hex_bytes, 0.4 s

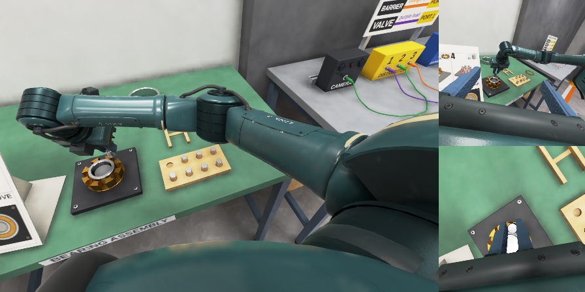R -297 409 367, 1 91 41, 100 -1 0, 17. L -405 188 -24, 41 7 91, 91 -3 -41, 110. Base. Head -31 48. Camera 497, 0 74 67, 100 0 0

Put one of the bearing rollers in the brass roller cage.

7EC7E98267FD80580AEC1800800800800800800000800800800800800
